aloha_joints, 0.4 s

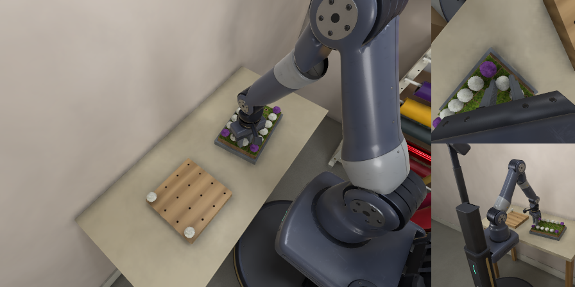R joints 10 43 107 0 30 11, 422 -65 71, 0 0 -100, 38 93 0, 28. Torso joints 540. Base. Camera 228 332 770, 33 -40 -86, -78 -63 -1
[0.181, 0.752, 1.872, 0.005, 0.516, 0.199, 0.25, 0.540, 0.000, 0.000, 0.000]

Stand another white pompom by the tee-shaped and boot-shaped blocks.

[0.184, 0.753, 1.878, 0.014, 0.502, 0.189, 0.39, 0.540, 0.000, 0.000, 0.000]
